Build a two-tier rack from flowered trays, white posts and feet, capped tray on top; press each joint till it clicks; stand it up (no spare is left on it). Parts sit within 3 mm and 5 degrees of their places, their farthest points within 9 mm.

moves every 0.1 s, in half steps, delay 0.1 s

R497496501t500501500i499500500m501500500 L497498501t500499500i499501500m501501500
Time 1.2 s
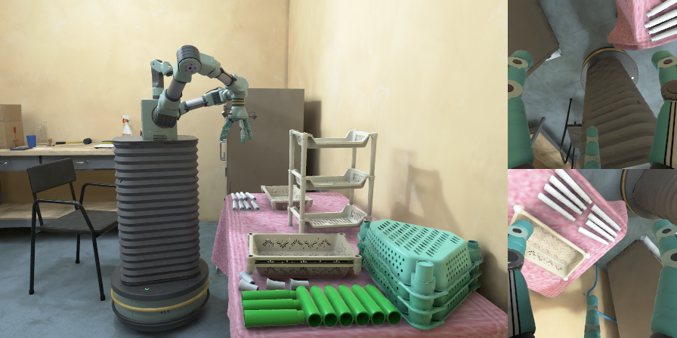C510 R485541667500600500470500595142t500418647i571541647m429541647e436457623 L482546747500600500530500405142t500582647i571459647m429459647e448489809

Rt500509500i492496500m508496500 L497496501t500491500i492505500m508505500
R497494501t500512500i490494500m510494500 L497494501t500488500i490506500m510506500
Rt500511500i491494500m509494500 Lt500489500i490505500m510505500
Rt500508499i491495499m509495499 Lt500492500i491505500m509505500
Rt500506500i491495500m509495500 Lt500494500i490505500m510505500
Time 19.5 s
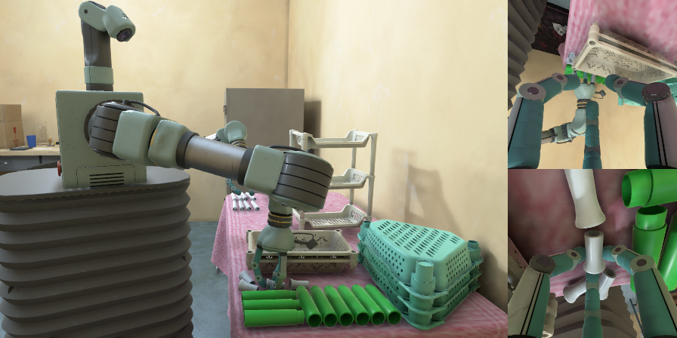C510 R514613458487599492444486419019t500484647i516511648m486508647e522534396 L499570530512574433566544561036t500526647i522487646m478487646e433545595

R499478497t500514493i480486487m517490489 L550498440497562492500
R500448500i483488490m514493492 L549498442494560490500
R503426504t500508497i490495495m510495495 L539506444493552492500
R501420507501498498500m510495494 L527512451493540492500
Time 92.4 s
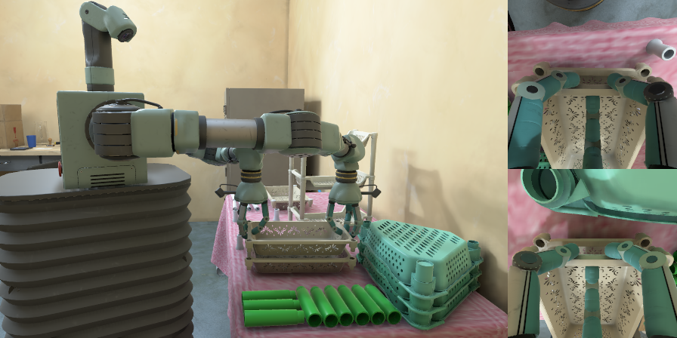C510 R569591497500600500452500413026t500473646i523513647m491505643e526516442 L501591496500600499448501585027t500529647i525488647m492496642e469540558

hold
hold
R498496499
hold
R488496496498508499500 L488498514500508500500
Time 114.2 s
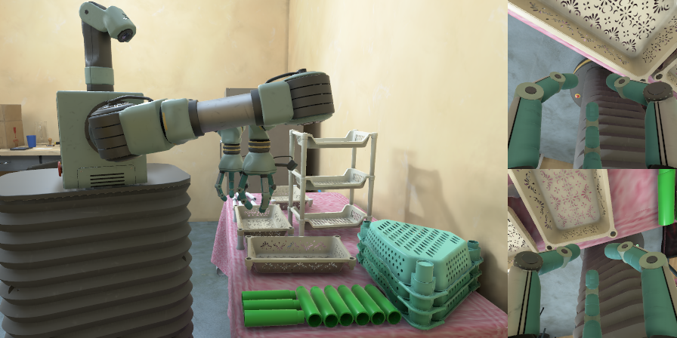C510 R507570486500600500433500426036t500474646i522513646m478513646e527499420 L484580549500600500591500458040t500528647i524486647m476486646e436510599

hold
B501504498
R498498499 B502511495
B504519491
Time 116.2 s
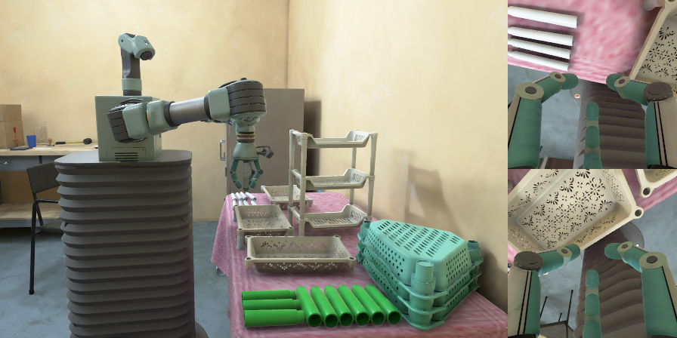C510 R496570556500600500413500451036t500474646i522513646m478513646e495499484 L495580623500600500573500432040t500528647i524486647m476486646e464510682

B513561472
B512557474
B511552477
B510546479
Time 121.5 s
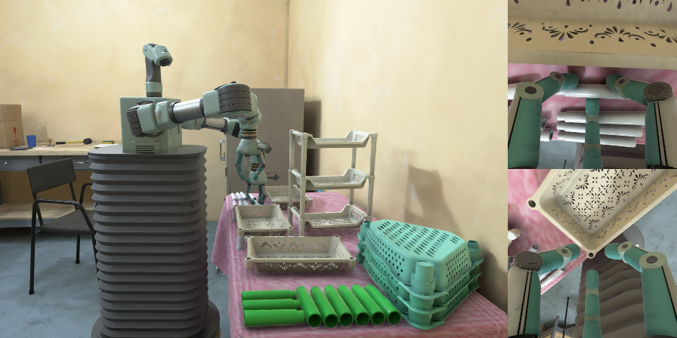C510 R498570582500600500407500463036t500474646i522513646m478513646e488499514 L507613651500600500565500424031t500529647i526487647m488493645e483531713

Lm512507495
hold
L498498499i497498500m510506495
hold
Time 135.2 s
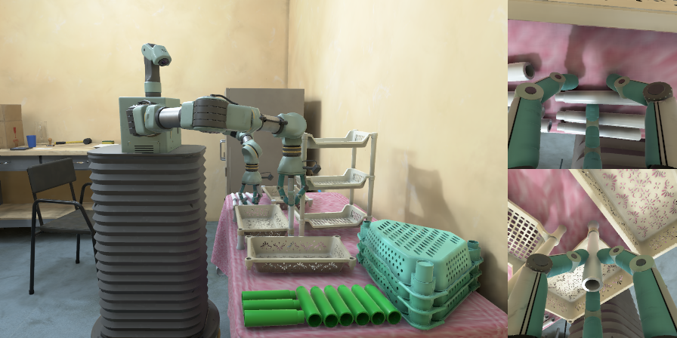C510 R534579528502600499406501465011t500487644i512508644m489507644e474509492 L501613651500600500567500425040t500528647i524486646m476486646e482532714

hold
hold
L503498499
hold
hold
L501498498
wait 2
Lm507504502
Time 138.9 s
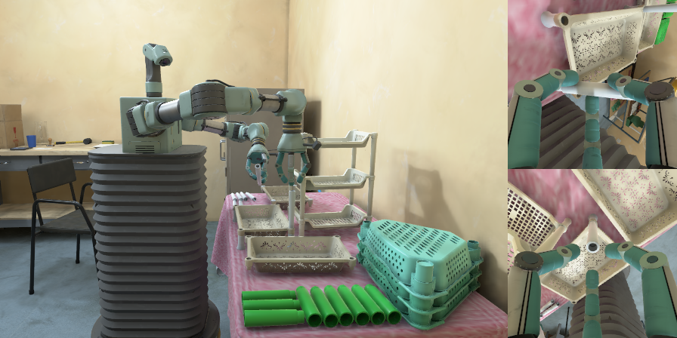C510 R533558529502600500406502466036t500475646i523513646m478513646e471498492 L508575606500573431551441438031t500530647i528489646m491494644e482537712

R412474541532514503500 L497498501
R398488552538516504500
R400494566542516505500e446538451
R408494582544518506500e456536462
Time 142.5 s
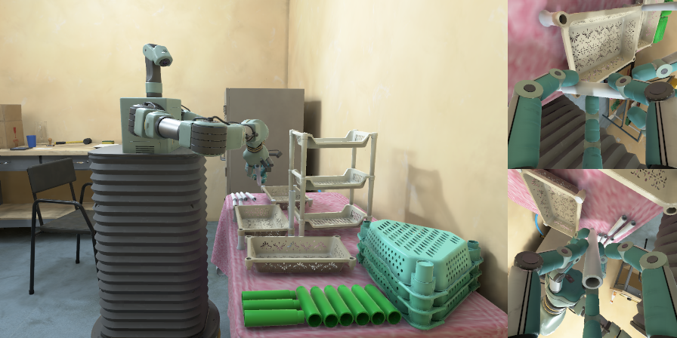C510 R507566595508570571400506506036t500475646i523513646m478513646e471524490 L508575606500572431550440438031t500530647i528489646m491494644e482538712

hold
Rt500504500i496498500m504498500
R499498502
Rt500504500m504498500
Rt500504500i496498500m504498500
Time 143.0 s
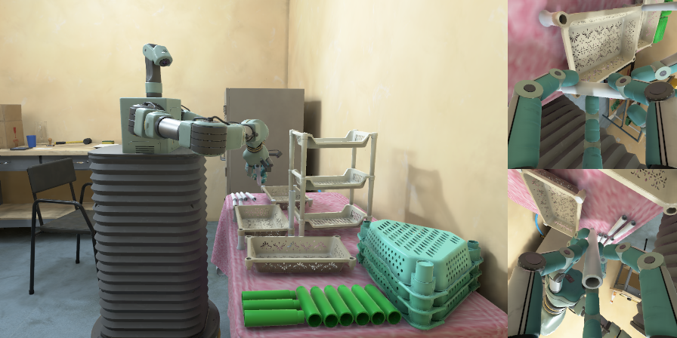C510 R507566595509570571400506506028t500478646i519511646m481511646e471524490 L508575606500572431550440438031t500530647i528489646m491494644e482538712

Rt500504500i496498500m504498500
Rt500504500m504498500
Rt500504500i496498500m504498500
Rt500504500i496498500m504498500
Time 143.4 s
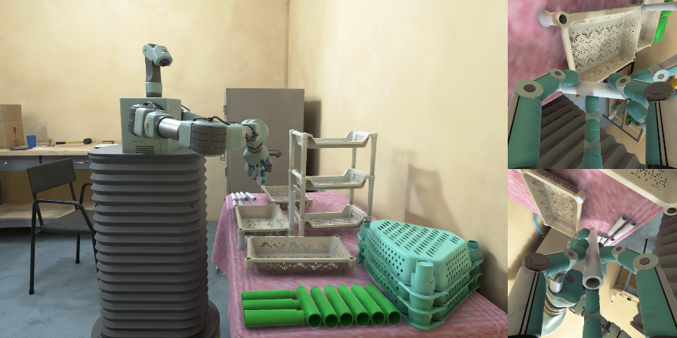C510 R507566595509570571400506506019t500483646i516509646m485509647e471524490 L508575606500572431550440438031t500530647i528489646m491494644e482538712

Rt500504500i496498500m504497500
Rt500505497i493496496m508495496
Rt500519489i476486483m525486482
Rt500531478i463479466m537479465
R497498501t500534475i461477460m539477459 Lt500499500i498498500m506503497
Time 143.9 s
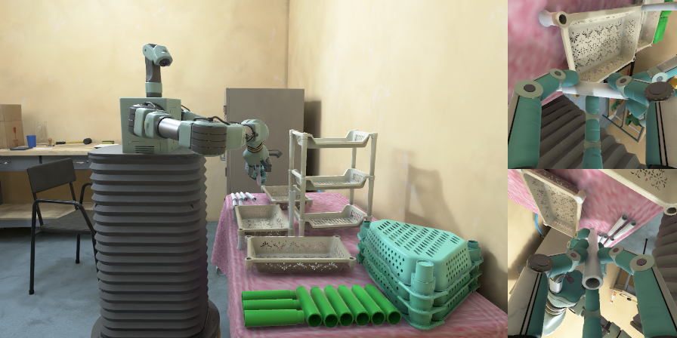C510 R507566595509570571400506506012t500486645i513508645m488507645e472524490 L508575606500572431550440438031t500530647i528489646m490495644e482538712

Ri461477461m538478460 L498496504t500499500i501500500m501500500
Rt500532476m538478461 Lt500501500i502499500m499499500
Lt500501500
hold
hold
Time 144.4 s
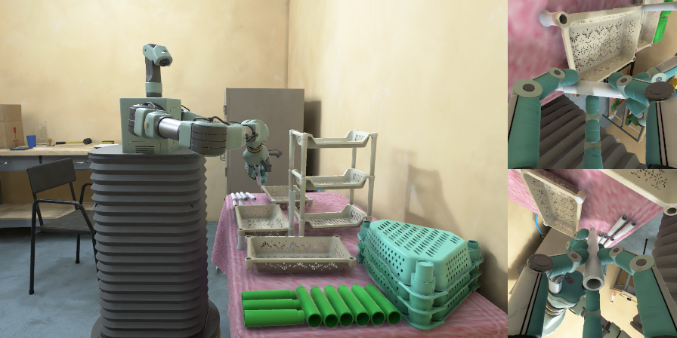C510 R507566595509570571400506506012t500487645i513508645m489507645e471524490 L508574606500572431550440438035t500532647i530488646m489493644e482538712

Li500499500
hold
L498490508
L498476521
R496492496 L497462537
R495484484 L496454549t500498499i498499500m493495501
R491482460493500501500 L488472559511498501500t500497499i495499500m488493502
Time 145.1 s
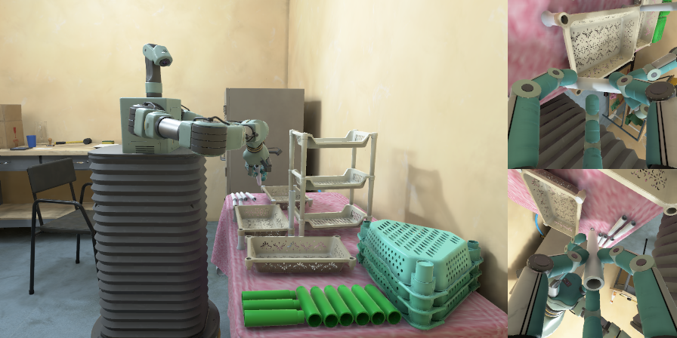C510 R507565594508570571400506506012t500487645i513508645m489507645e471524489 L508571610500572431550440438035t500531647i529488646m489493644e480535716

R486488430481500502500 L478508567528496503500
R478496406469500505500 L467544571545494504500t500498500m492496501
R475500389462500505500 L461566574554494504500i498499500m496498501
R472502381458500504500 L460574576556494504500
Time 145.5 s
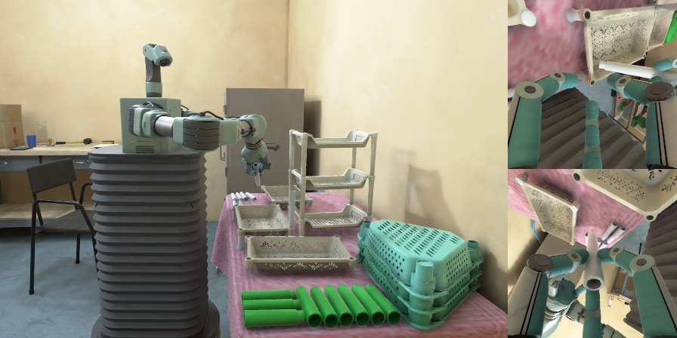C510 R504564580507580560400505505012t500487645i513508645m489507645e465518484 L503575624501585447553455428039t500528647i525487646m477487646e478528720

R471504378457500505500 L459576578556492504500e512468490
R471504378457500505500 L459578578556492504500e516470486
R471504378457500505500e459462475 L459578578557492502500e521478475
R471504378457500505500 L463578571553494502500
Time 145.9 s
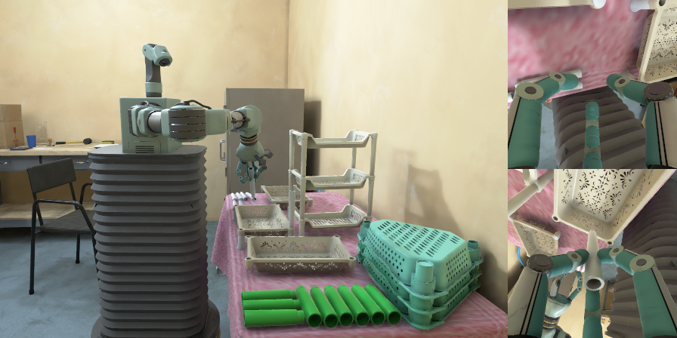C510 R500566561505591541400504504012t500487645i513508645m489507645e456512478 L498587636501596473557478421040t500528647i524486646m476486647e480524719

R473504379457500505500 L468574560545494500500
R473504379457500505500 L477560542533496501500
R473506379455500505500 L486536524
R476510392460500505500
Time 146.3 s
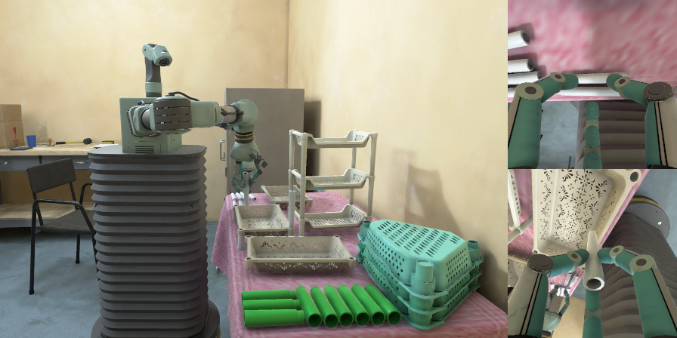C510 R495567536502599515400502504012t500487645i513508645m489507645e448508474 L493600646500600499559499420040t500528647i524486646m476486647e483525715

R480520414469500505500
R485522445479500503500
R491516473
R496506491 L499498502
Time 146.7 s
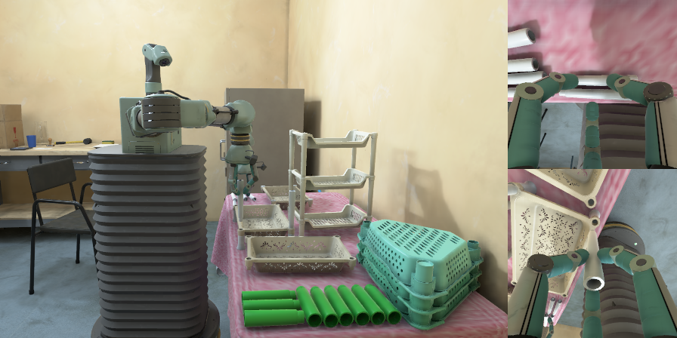C510 R492570524500600501400500504012t500487645i513508645m489507645e445508472 L492600647500600500559500420040t500528647i524486646m476486647e483525714

hold
hold
hold
R503506504 L496516503
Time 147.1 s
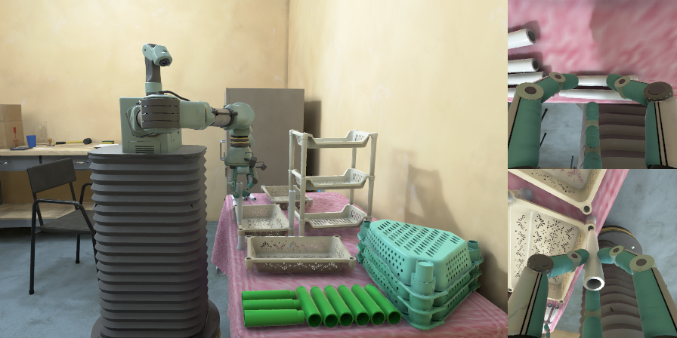C510 R492571524500600500400500504012t500487645i513508645m489507645e445508472 L493600647500600500559500420040t500528647i524486646m476486647e483525715

R507514504497500501500 L497534505
R507520504 L496548507500498500500
R503516504 L497548505
R499512502i462476461 L497540505
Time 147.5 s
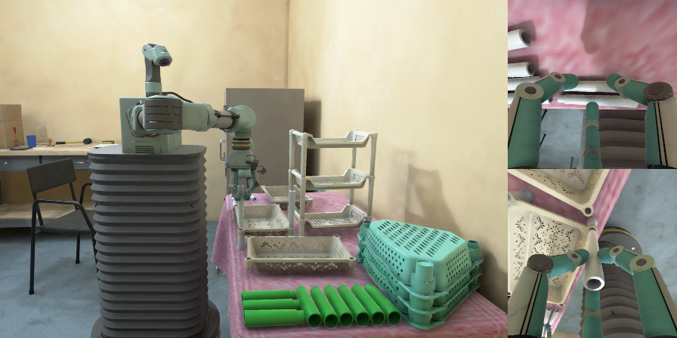C510 R493574524499600498400499504012t500487645i513508645m489507645e447509473 L492607648500600500560500420040t500528647i524486646m476486647e483529714

R497508501 L498530504
R497508501 L501520503
R497510501 L504514502
R499510502 L506512501
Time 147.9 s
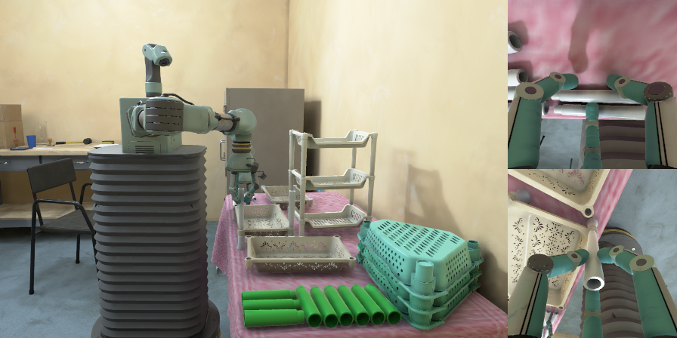C510 R493576524500600499400500504012t500487645i513508645m489507645e447509473 L493612648500600500560500420040t500528647i524486646m476486647e482532714

R499512502 L508510502
R499512502
hold
L500498500
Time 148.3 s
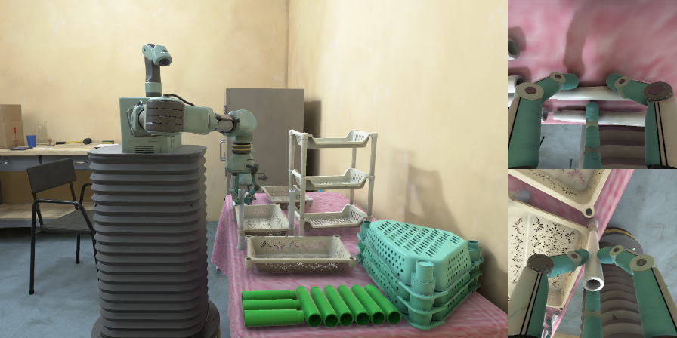C510 R493577524500600498400500504012t500487645i513508645m489507645e447510473 L494613648500600500560500420040t500528647i524486646m476486647e482533714

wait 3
Lm508505500
Lm511506498
Lm511507497
Lm512507496
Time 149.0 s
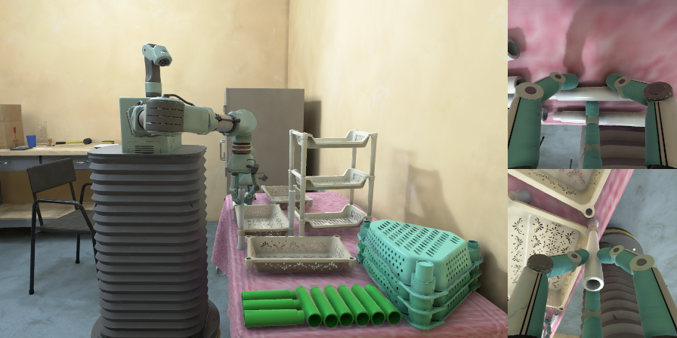C510 R493577524500600498400500504012t500487645i513508645m489507645e447510473 L494613648500600500560500420033t500528647i524486646m485491645e482533714

Lm511507496
Rt500531477m538478462 Lm511507495
Lm512507494
hold
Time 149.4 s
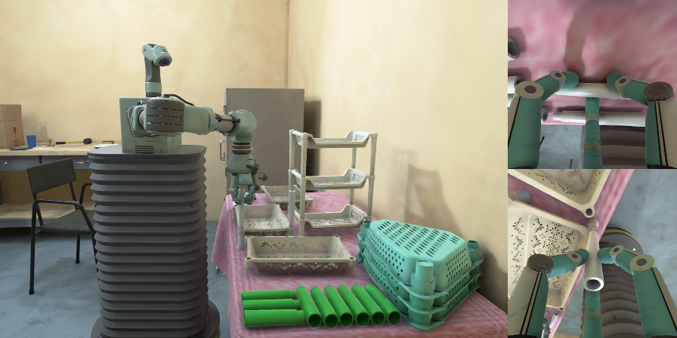C510 R493577524500600498400500504012t500487645i513508645m489507645e447510473 L494613648500600500560500420032t500529647i526488647m489493645e482533714

Li497498500m510506495
Lt500498499m509506495
hold
hold
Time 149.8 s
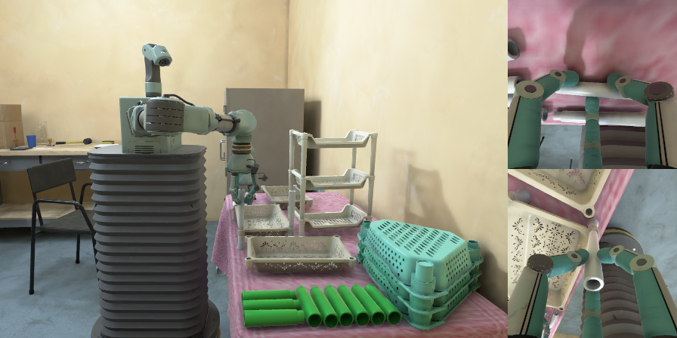C510 R493577524500600498400500504012t500487645i513508645m489507645e447510473 L494613648500600500560500420032t500529647i527488647m489494645e482533714

R496516498
R496524498
R496532498
R496536498i462477463
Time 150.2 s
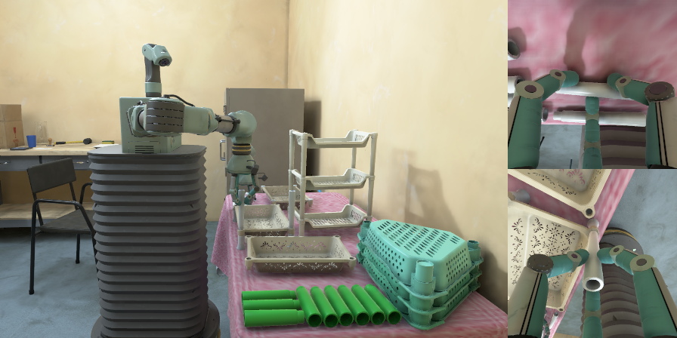C510 R494578524500600498400500504011t500487644i513508645m489507645e447510473 L494613648500600500560500420032t500529647i527488647m489494645e482533714

hold
R495526497501500503500
hold
hold
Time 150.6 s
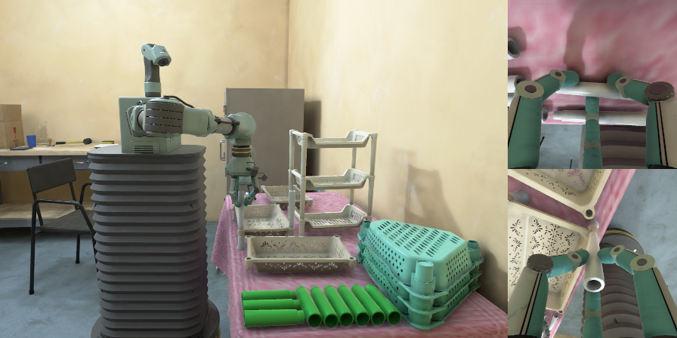C510 R493579524500600499400500504011t500488644i513508644m489508644e447511473 L494613648500600500560500420032t500529647i527488647m489494645e482533714

R497510501500500500500t500524484i468481474m530481474 L501476498
R497496501t500509496i487493494m512493494 L500452496497500501500
R497494501t500499500i500500501m500500501 L504426479487502500500
Rt500498500i501501500m499501500 L504414462473504500500
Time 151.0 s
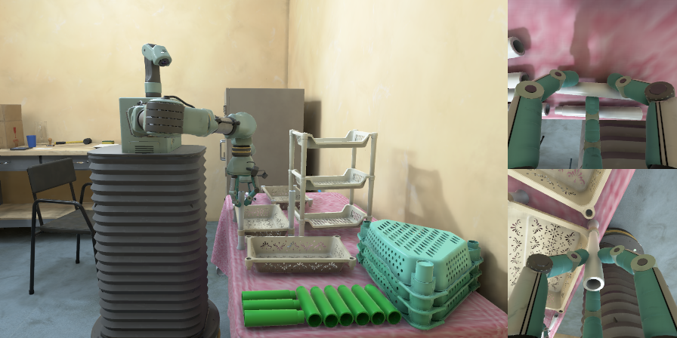C510 R494578524500600499400500504015t500485645i514509646m488508646e447511473 L494605646500600496560497420032t500529647i527488647m489494645e482530715

Rt500497499i502501499m498501499 L504402442459506497500
Rt500497499i502501499m497501499 L504396433450508497500
Rt500491501i506503500m492504500 L505392427445508497500
R499492502t500492502i507504501m492504501 L508392426445508497500
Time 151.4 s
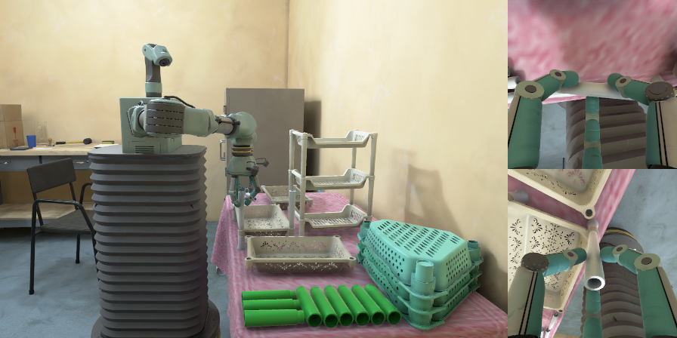C510 R493578524500600499400500504022t500481644i517511645m485510645e447511473 L495590635501596472557477421032t500529647i527488647m489494645e479527720

R499470502i505502501e500482500 L509394424445508497500
R499444502t500497501m496501501 L509394424445506497500
R499418502i501500501 L507394423445506495500
R496408507 L507398428449506495500
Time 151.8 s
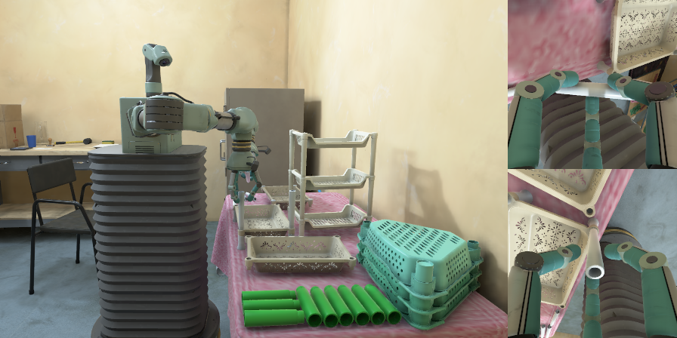C510 R494571524500600499400500504035t500475646i522513646m478513646e446507473 L497572621500582443553452430032t500529647i527488647m489494645e477529722

R499412529509504500500 L504428448462504496500
R501426556518508500500 L502462474
R504446587530512502500
R504460609537516503500
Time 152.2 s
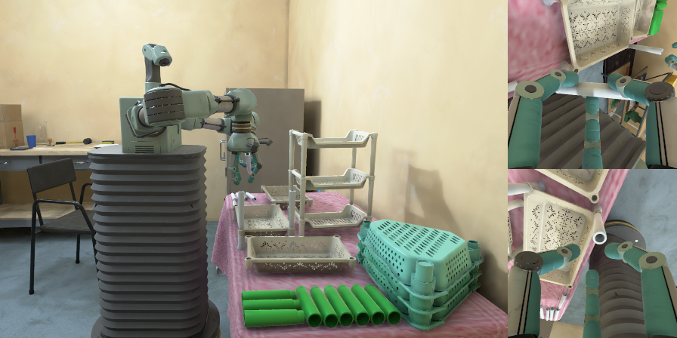C510 R494557534500599510400500509035t500475646i523513647m478513646e448503474 L498563614500572430551440438032t500529647i527488647m489494645e477531721

R505470621543518504500
R505472625545518504500e542510523
R504470627546518507500 L497498501
R504468627546518507500
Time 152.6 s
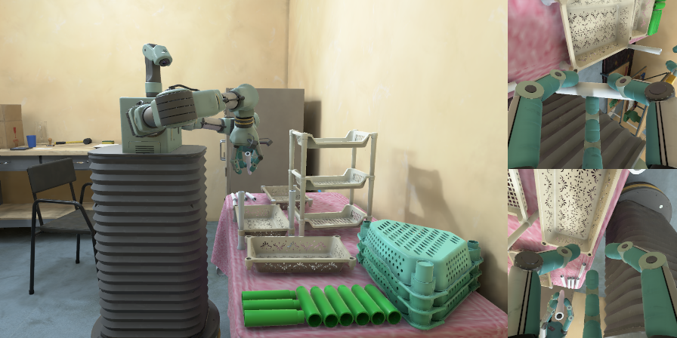C510 R495553553500595532402494517035t500475646i522513647m478513646e455504478 L498563614500572430551440438032t500529647i527488647m489494645e477531721

R504466627545518509500
R504466627545518509500
R504466627544516511500
R503468624544514511500
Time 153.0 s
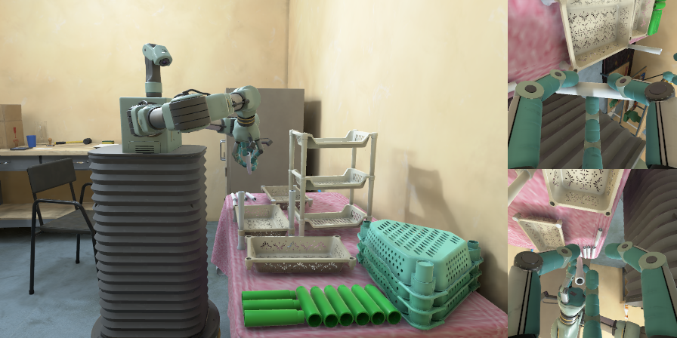C510 R497548576500584555404484525035t500475646i522513647m478513646e463508483 L498563614500572430551440438032t500529647i527488647m489494645e477531721

R504480614538512510500e548530537
R501492597531510509500e541528534
R499500564
R497500532
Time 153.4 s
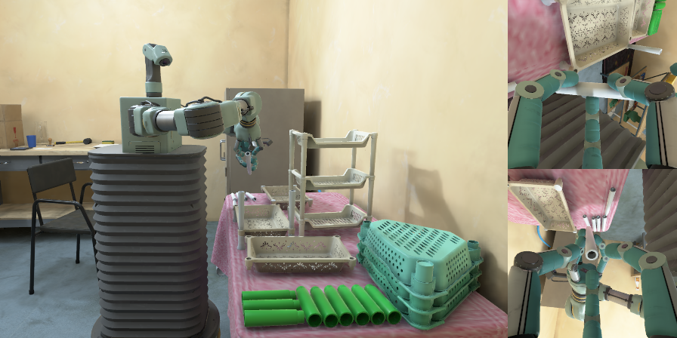C510 R497545593499572569407474526035t500475646i522513647m478513646e470513488 L498563614500572430551440438032t500529647i527488647m489494645e477531721

hold
hold
hold
R496508507498506495500
R493516519498510490500
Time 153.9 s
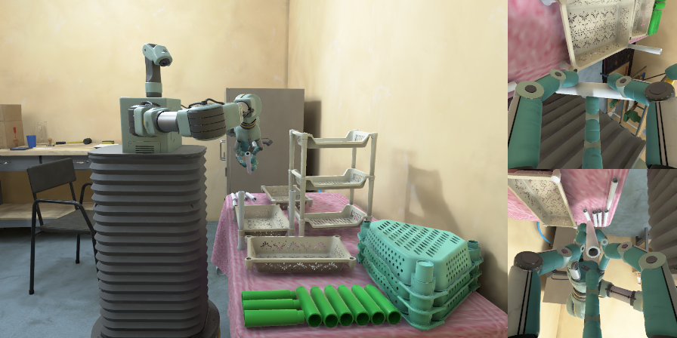C510 R497546595500571570407474527035t500475646i522513647m478513646e471513489 L498563614500572430551440438032t500529647i527488647m489494645e477531721

R493528532498510490500
R496534538
R499540542
R499540542
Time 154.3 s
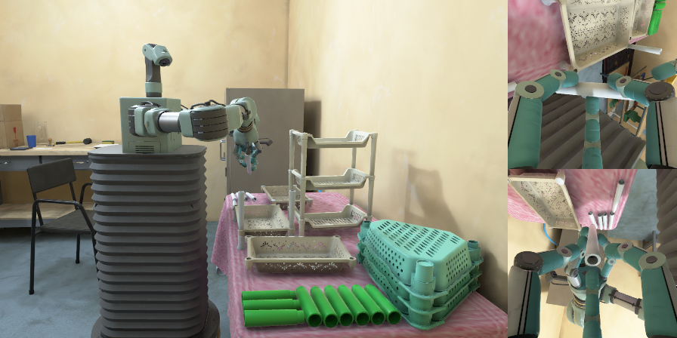C510 R497550600506572569408478531035t500475646i522513647m478513646e474515492 L498563614500572430551440438032t500529647i527488647m489494645e477531721

R498530530
hold
hold
hold
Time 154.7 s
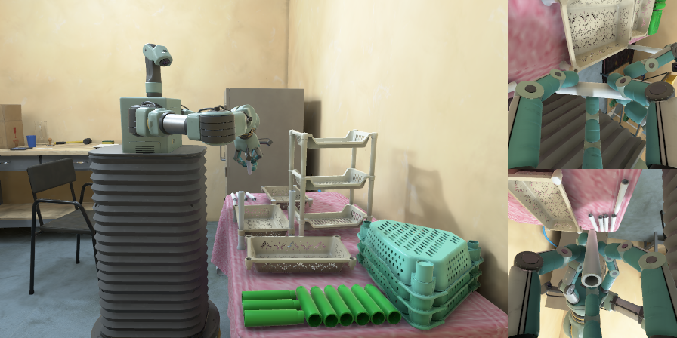C510 R497555604506572569408478531035t500475646i522513647m478513646e477517495 L498563614500572430551440438032t500529647i527488647m489494645e477531721

hold
hold
R499498502t500504501i495497500m503498501
R499500502
Rt500504500i495497500m504498500
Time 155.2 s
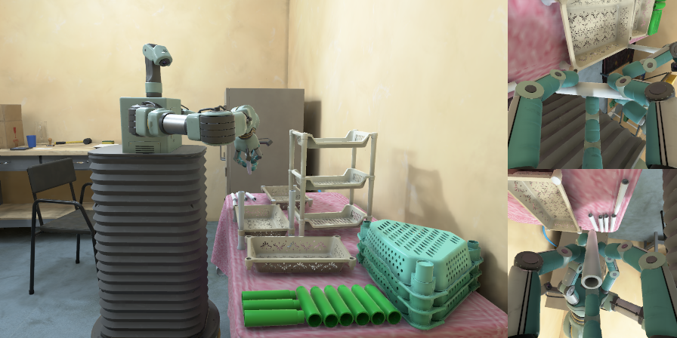C510 R497555604506572569408478531032t500476647i521512647m479512647e477517495 L498563614500572430551440438032t500529647i527488647m489494645e477531721

Rt500506500i495497500m505497500
Rt500506500i495497500m505497500
Rt500505500i495497500m505498500
Rt500506500i495497500m505497500
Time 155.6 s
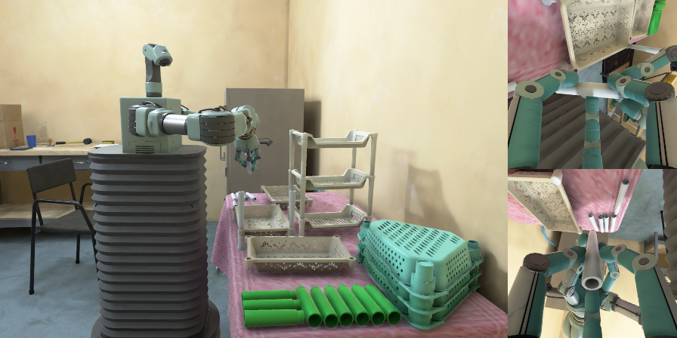C510 R497556604506572569408478531018t500483647i514508647m484509647e477518495 L498563614500572430551440438032t500529647i527488647m489494645e477531721

Rt500504500i495497500m505497500
Rt500507496i490494494m509495495
Rt500521487i473485480m526485481
Rt500532476i462478462m538478463
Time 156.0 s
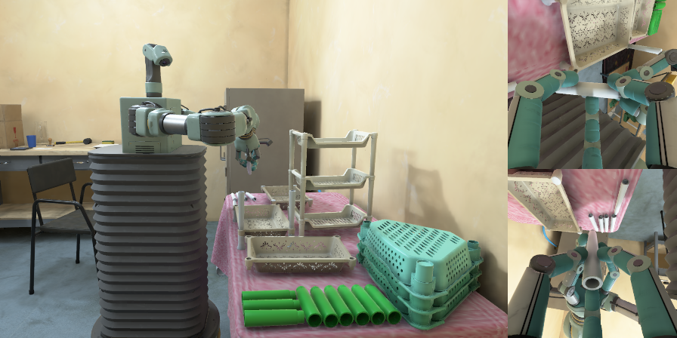C510 R497556604506572569408478531013t500486646i512507647m487507646e477518495 L498563614500572430551440438032t500530647i527488647m489494645e477531721

Rt500535473i460477457m541477458
Rt500534474i460477458 Lt500499500i498499500m505503498
Rt500533475 L497498501t500499500i500499500m501500500
Rm540477459 Lt500502500i501499500m499499500
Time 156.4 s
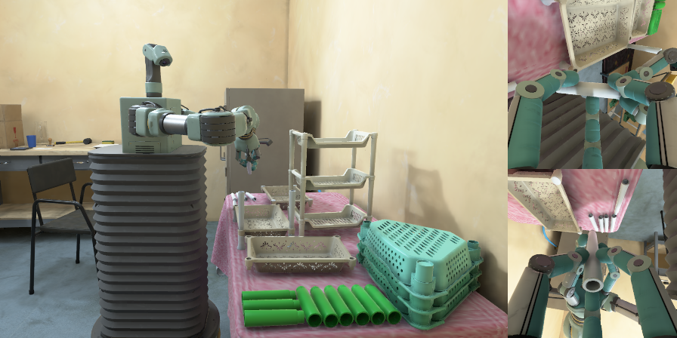C510 R497556604506572569408478531012t500487645i512507646m487507646e477518496 L498563614500572430551440438032t500530647i527489647m489494645e477531721

L497496501i501498500m499499500
hold
L497496501i501499500
L497498501
Li500499500
L497490510
L496474525
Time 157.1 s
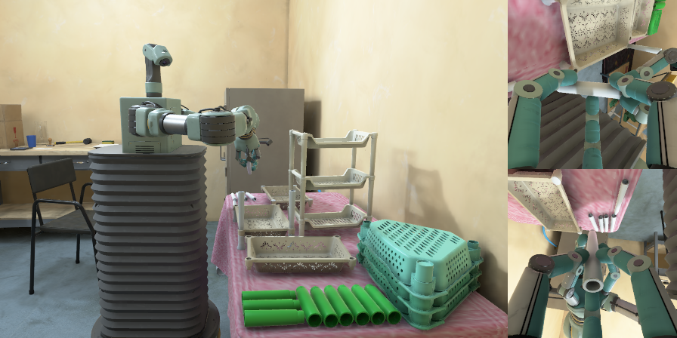C510 R497556604506572569408478531012t500487645i512507646m487507646e477518495 L498562615500572430551440438036t500532647i529487647m487493645e477531722

R500494496 L491474545507500499500
R499486488 L480490564521498502500t500499500i498500500m495497500e479454534
R510486485492508507500 L466516577535498502500t500496500i497500500m490494501
R525496486480522521500 L456538588547496504500i496500500m490494501
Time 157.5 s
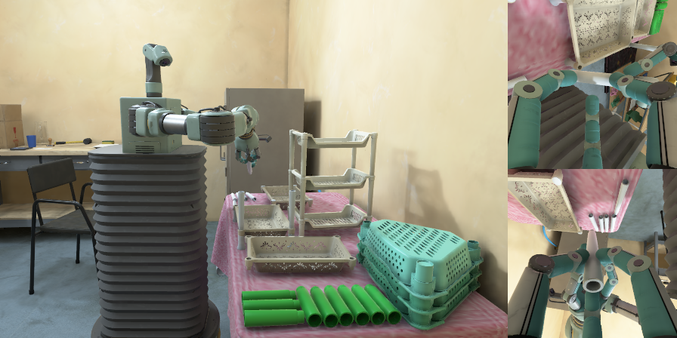C510 R498554603507572569408477533012t500487645i512507646m487507646e476517495 L495561624500578438552446433037t500531647i527487647m484491645e473524727

R543510490468538533500 L452554592552496504500i497499500m492496501
R555522494458550539500 L453564590555496503500
R560526496454554538500 L458576580556496504500m498499500
R563526495454558535500 L464588563556496504500
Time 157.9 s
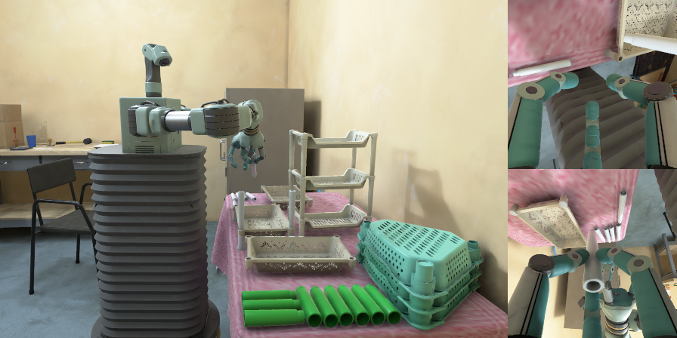C510 R505557601505584553422470555012t500487645i512507646m487507646e483509504 L488570638500592461554467423039t500528647i525486647m476487646e471519729

R561526495454560530500e547450590 L472602547557494502500
R562528493454562526500e542450595 L479610534555494501500
R562528493454564522500e540458603 L482610522545496500500
R563530494454564517500 L489598513527498500500
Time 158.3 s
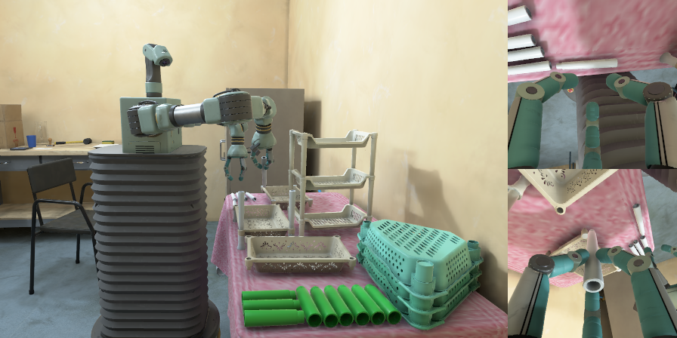C510 R518564599502597524457479588012t500487645i512507646m487507646e491501520 L484591648500600495557496418040t500528647i524486647m476486646e480521720

R557532497459558511500t500532476m541478458 L493574505
R543536499466546505500 L496540503
R525530499477530502500
R510518498487516500500
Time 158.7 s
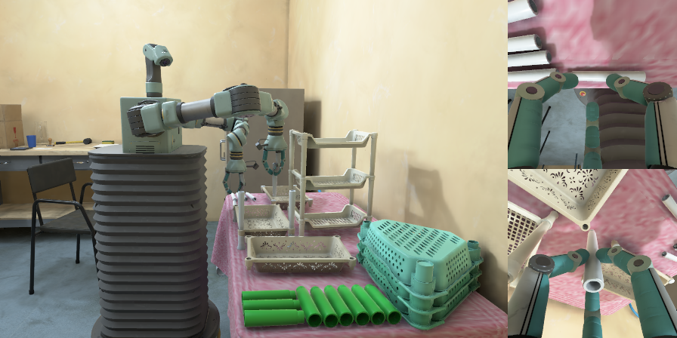C510 R526569598500600504484496599012t500487645i512507646m487507646e496499534 L483600649500600500557500418040t500528647i524486647m476486646e481527717

hold
R499500497
L498498499
hold
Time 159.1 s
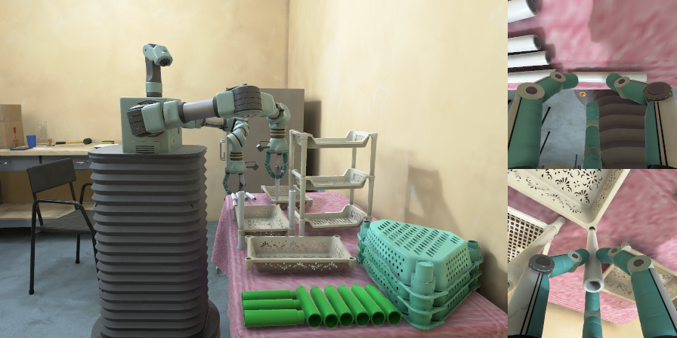C510 R527571598500600500489500599012t500487645i512507646m487507646e496499536 L483601649500600500557500418040t500528647i524486647m476486646e481527717

R498500499 L498502499
R497508496504500500500 L498514499
R498518495 L498530499
R498522495504500500500 L498542499500502500500
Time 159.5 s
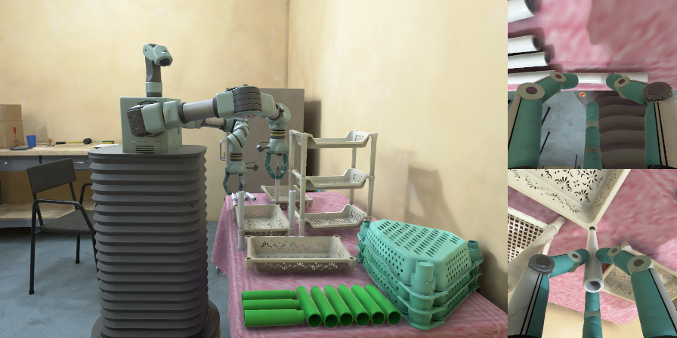C510 R527572598500600501489499599012t500487645i512507646m487507646e496501534 L483603649500600500557500418040t500528647i524486647m476486646e481528717

R499518497503500499500 L500546500
R498514499 L498542499
R497510501 L500538500
R497510501 L498528499
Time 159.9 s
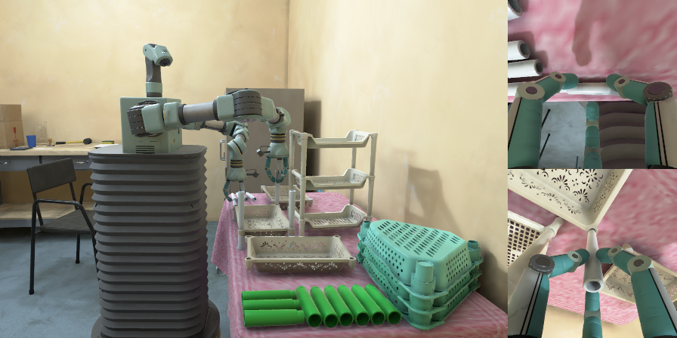C510 R527575597500600502489498599012t500487645i512507646m487507646e496503534 L483611649499600500556500417040t500528647i524486647m476486646e480533717

R498510499 L498520499
R498510499t500531477i460478458
R497514496
hold
